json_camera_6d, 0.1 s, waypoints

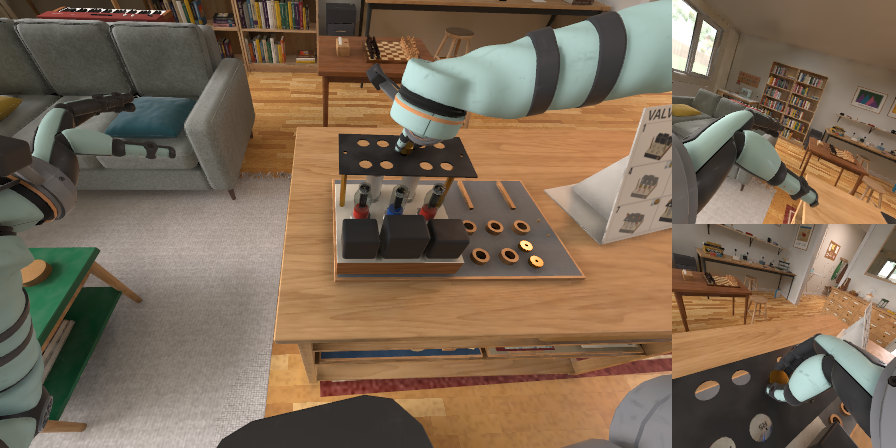R 128 -144 480, -28 24 93, 82 -44 36, 18, tips 13 23 104, 18 53 105, 4 55 105. L -234 -120 324, 61 -36 70, 67 71 -22, 81, tips 13 10 103, 18 -89 104, 3 -89 105. Base. Camera 511, 3 -62 -78
{"right": {"position": [0.128, -0.144, 0.480], "rotation": [-0.494, -0.866, 0.075, 0.825, -0.439, 0.356], "gripper": 0.018, "thumb": [0.013, 0.023, 0.104], "index": [0.018, 0.053, 0.105], "middle": [0.004, 0.055, 0.105]}, "left": {"position": [-0.234, -0.120, 0.324], "rotation": [0.416, -0.606, -0.678, 0.671, 0.708, -0.222], "gripper": 0.081, "thumb": [0.013, 0.010, 0.103], "index": [0.018, -0.089, 0.104], "middle": [0.003, -0.089, 0.105]}, "base": [0.000, 0.000, 0.000]}

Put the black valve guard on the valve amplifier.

{"right": {"position": [0.129, -0.138, 0.484], "rotation": [-0.507, -0.859, 0.077, 0.815, -0.448, 0.369], "gripper": 0.003, "thumb": [0.015, 0.041, 0.098], "index": [0.017, 0.043, 0.101], "middle": [0.003, 0.048, 0.103]}, "left": {"position": [-0.234, -0.119, 0.323], "rotation": [0.416, -0.605, -0.679, 0.671, 0.708, -0.221], "gripper": 0.081, "thumb": [0.013, 0.010, 0.103], "index": [0.018, -0.089, 0.104], "middle": [0.003, -0.089, 0.105]}, "base": [0.000, 0.000, 0.000]}
